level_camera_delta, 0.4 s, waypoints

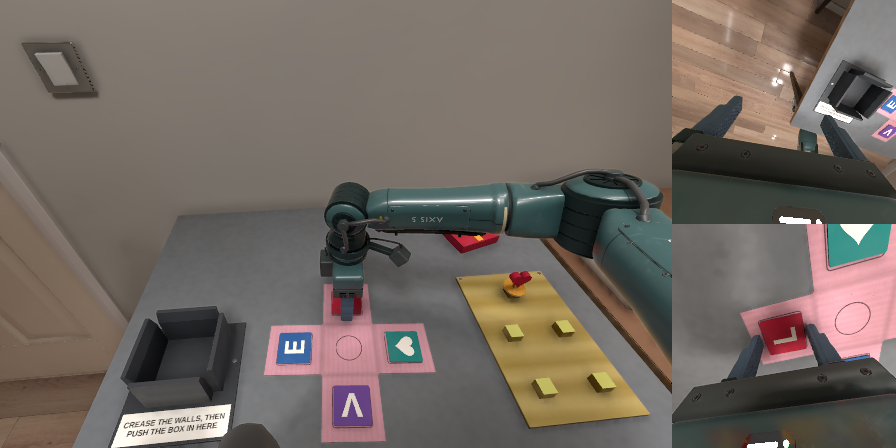R 19 489 363, 0 100 -1, 0 -1 -100, 62. L -449 269 186, 1 100 -1, 97 0 24, 110. Base. Camera 1303, 0 65 76, 100 0 0

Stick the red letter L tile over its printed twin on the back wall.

R499493531 B500500500
